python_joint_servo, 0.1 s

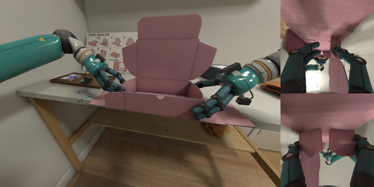R joints 62 64 -52 100 118 -47 -154, 481 -88 833, 1 81 -58, -100 1 -1, 126, tips 0 -78 143, 12 75 145, -12 78 144. L joints 44 47 -12 97 -87 80 33, 500 156 843, 5 -77 -64, 100 7 0, 40, tips 0 29 145, 12 -28 147, -12 -27 146. Torso joints 426. Base. Head 12 28. Camera 191 19 988, 86 18 -47, 21 -98 0
right.servo_j([1.077, 1.113, -0.907, 1.754, 2.056, -0.824, -2.692])
right.gripper.move(0.126)
right.move_thumb(0.000, -0.078, 0.143)
right.move_index(0.012, 0.075, 0.145)
right.move_middle(-0.012, 0.078, 0.144)
left.servo_j([0.775, 0.821, -0.204, 1.692, -1.513, 1.394, 0.582])
left.gripper.move(0.040)
left.move_thumb(0.000, 0.029, 0.145)
left.move_index(0.012, -0.028, 0.147)
left.move_middle(-0.012, -0.027, 0.146)
torso.move(0.426)
base.move(0.000, 0.000, 0.000)
head.move(0.210, 0.487)

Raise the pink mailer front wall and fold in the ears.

right.servo_j([1.078, 1.112, -0.912, 1.752, 2.053, -0.824, -2.685])
right.gripper.move(0.123)
right.move_thumb(0.000, -0.066, 0.148)
right.move_index(0.012, 0.058, 0.150)
right.move_middle(-0.012, 0.071, 0.147)
left.servo_j([0.736, 0.801, -0.236, 1.845, -1.626, 1.298, 0.720])
left.gripper.move(0.039)
left.move_index(0.012, -0.027, 0.147)
